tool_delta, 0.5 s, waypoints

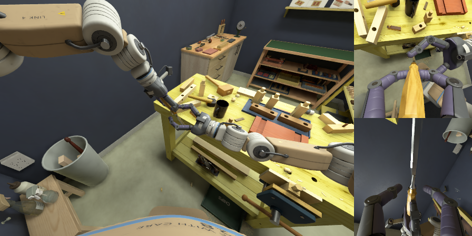R -6 338 355, -83 5 56, -51 35 -78, 45, tips 0 -32 146, 0 30 146. L -23 315 357, 43 90 11, 64 -21 -74, 13, tips 0 16 129, 0 -14 130. Base. Head 4 46. Camera 1456, 0 72 69, 100 0 0

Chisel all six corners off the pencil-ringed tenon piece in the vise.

R500500474500500500501t500501500i500501500 L499500500500500500487t500485492i500523484 B500500500
